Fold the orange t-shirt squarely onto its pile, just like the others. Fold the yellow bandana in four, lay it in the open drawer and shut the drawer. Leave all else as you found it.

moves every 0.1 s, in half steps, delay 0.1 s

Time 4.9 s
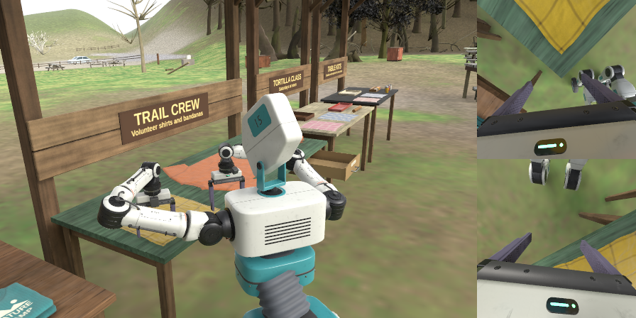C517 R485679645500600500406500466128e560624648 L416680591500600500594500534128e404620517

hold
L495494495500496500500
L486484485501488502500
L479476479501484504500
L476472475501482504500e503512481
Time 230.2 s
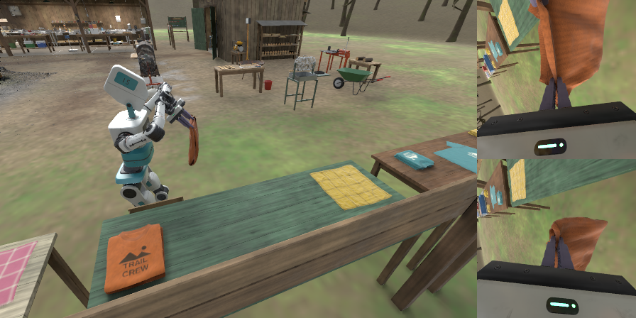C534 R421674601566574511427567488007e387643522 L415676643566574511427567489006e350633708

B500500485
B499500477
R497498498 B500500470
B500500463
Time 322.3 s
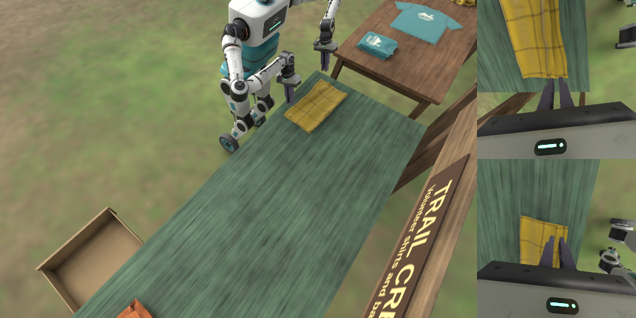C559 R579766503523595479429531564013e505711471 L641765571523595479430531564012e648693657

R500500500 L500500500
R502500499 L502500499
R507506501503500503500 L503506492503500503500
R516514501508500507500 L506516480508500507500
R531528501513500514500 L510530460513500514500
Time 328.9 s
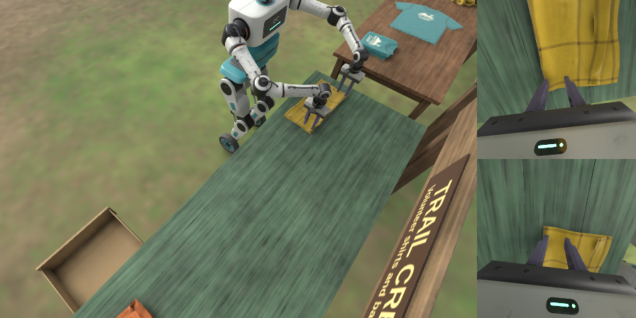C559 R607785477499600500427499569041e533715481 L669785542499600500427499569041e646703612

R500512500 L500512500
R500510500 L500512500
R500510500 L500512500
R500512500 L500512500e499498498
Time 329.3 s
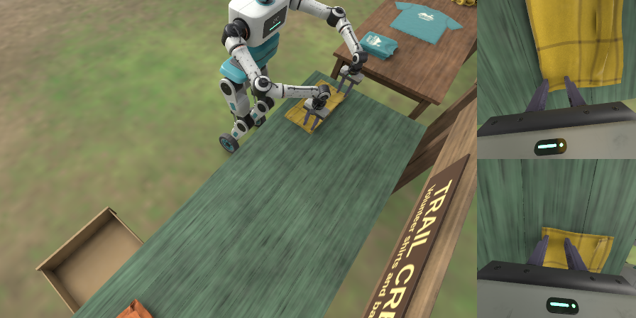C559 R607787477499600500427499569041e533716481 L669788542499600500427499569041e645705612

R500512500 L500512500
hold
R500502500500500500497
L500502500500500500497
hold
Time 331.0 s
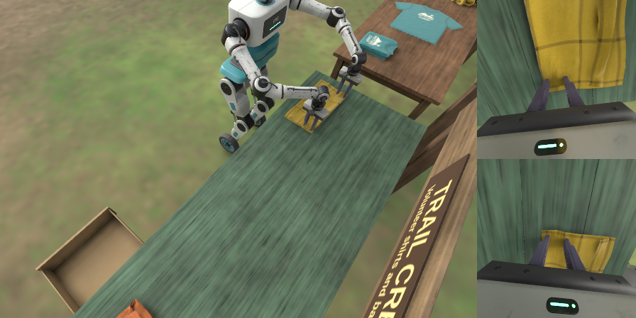C559 R607789477499600501427499569036e533716481 L669789542500600500427500568037e645705612

hold
hold
R498506501500500500494 L500504500500500500496
hold
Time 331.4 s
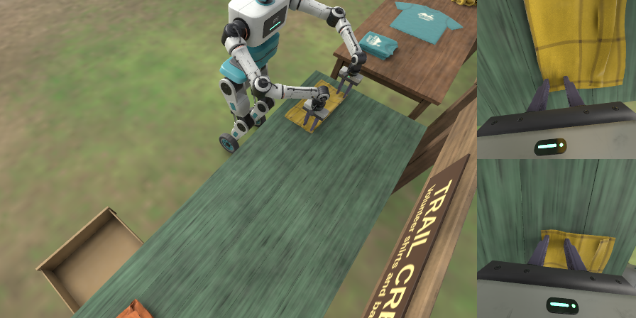C559 R607789477500600500427499569039e532716481 L669789542500600500427500568037e645705612

R496506502501500502490 L497506503500500500490
R495506504 L495504504
R494506505501500502493 L495504504500500500496
R494506505 L497506503
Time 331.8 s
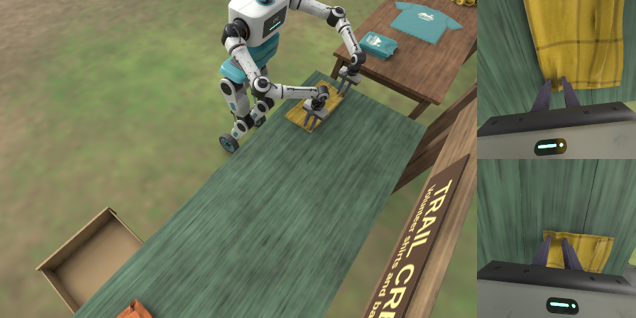C559 R607789478500600500427500569023e532717481 L668789543500600500427500568024e646704613

R493506503501500502496 L497506503500500500494
R494506505 L496506506
R495508504501500502494 L496506506501500502496
R495506502 L496506506
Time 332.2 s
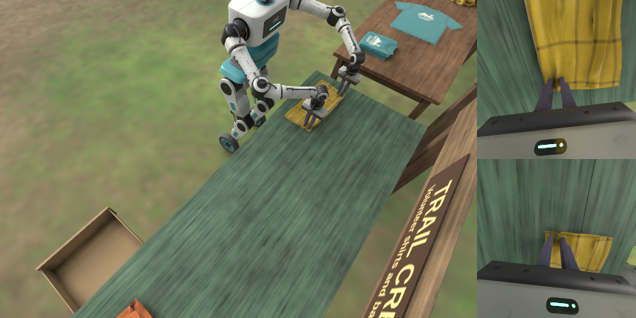C559 R606789479499600500427500569014e531717481 L667789543500600500427500568014e646704614

R493506503501500502496 L495506504500500500496
R494506505 L495508504
R494508505500500500496 L496506506500500500497
R495506504 L494506507501500502500
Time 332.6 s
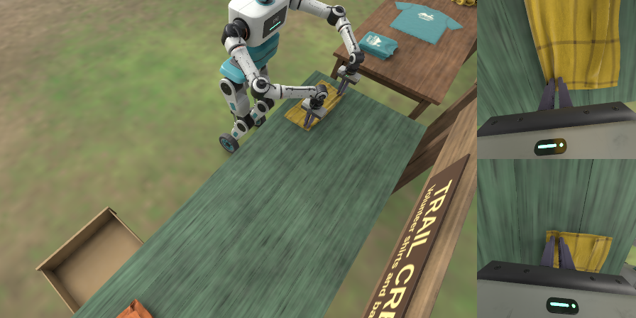C559 R605789480499600500427500568004e530717480 L666789544500600500427500568004e647704615

R495506502 L498508505501500502495
R495508502503500501495
hold
R498508501501500502500 L499508503
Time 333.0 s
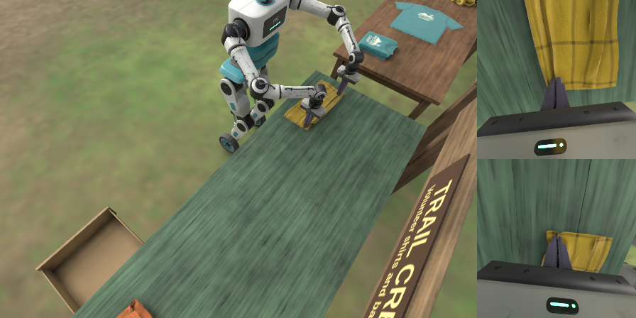C559 R604789480500600500427500568002e529717480 L666789545500600499427500568002e647704616

hold
hold
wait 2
R496498502 L498500505
R495488502 L496488506
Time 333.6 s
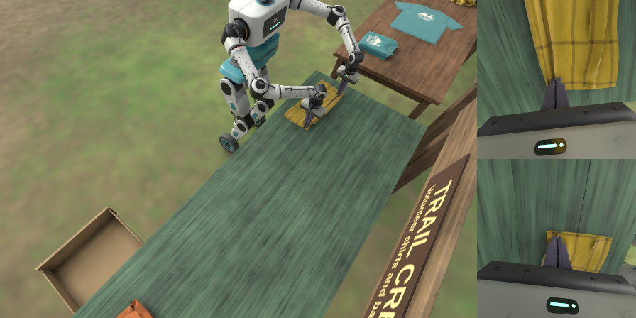C559 R604789480500600500427499568002e529717480 L666789545500600500427500568002e647704616

R494466505 L494468507
R491446509 L491450509
R488440512 L488446512502500499500
R485444516 L486448513
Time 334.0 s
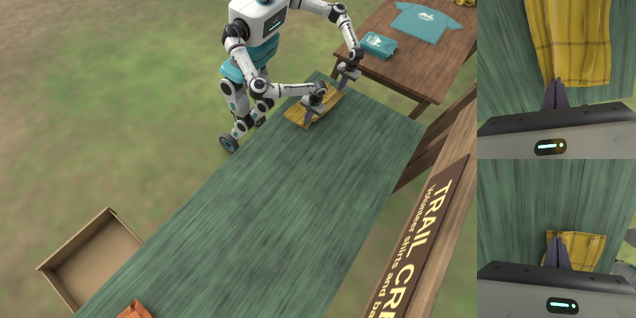C559 R602780482500600500427500568002e527714478 L664781547500600500427500568002e648700620

R482446515 L483452516
R480448518 L480452520
R477448522 L478454523e506472528
R474450525 L472456526
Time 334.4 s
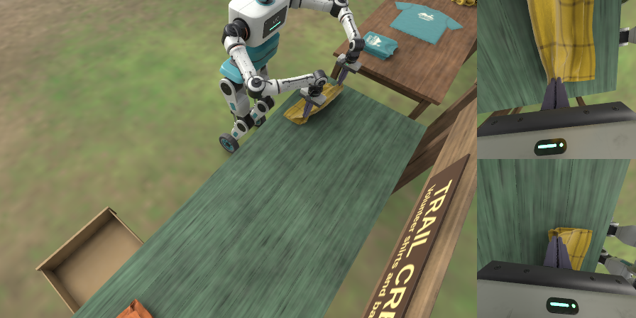C559 R598768485500600500427500568002e524710475 L660770550500600500427500568002e650695626

R471456529 L470460527
R469462528 L469466529
R468464530e481470487 L468468530
R467468533e478466486 L463472534
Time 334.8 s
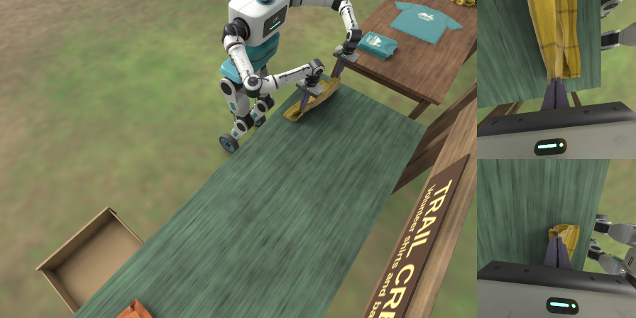C559 R592758492500600500427500568002e520705473 L653761557500600500427500568002e651691633

R464472536e480474489 L460476538
R462478537e478472490 L460478538
R469484528e483476492 L469486529
R481492517e491488495 L480492518e500490515
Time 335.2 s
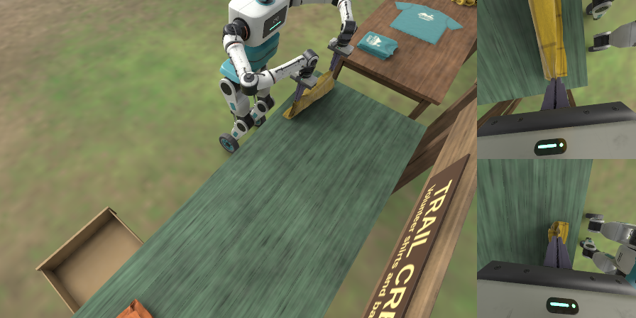C559 R584753499500600500427500568002e515699471 L645756565501600500427500568002e651689640

R493498508 Le500494504
L498500501
hold
hold
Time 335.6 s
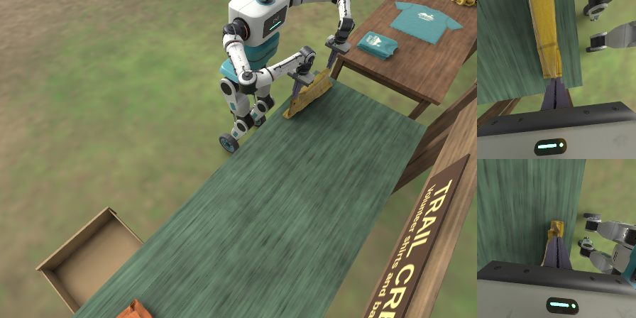C559 R582752501499600501427499568002e515699470 L643756566500600500427500568002e651688641

hold
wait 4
R503502497 L505500498
R507506492 L510502493
R515512484499500498500 L517506484
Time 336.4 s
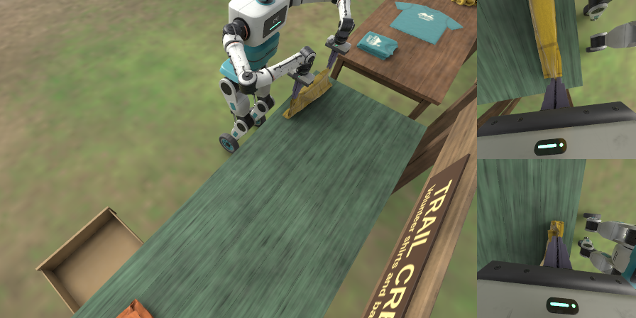C559 R582752500499600501427499568002e515699471 L644756566500600500427500568002e651689640

R523518478 L524510476
R528524474 L530516473
R529528471 L531520472499502498500
R529530471 L531524472
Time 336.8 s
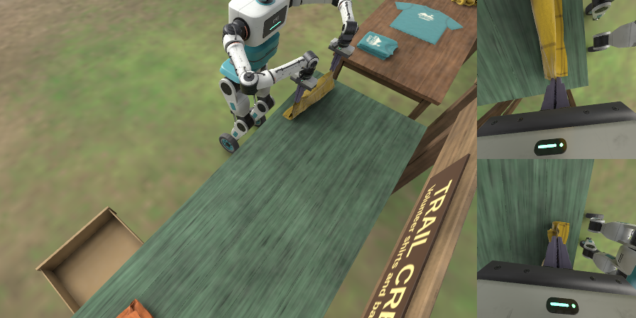C559 R588757496500600501427499568002e518701471 L649758560500600501427499568002e651690635

R528534474497500499500 L530526473
R528536474 L528530474
R528536474 L525536478
R526536475 L525538478
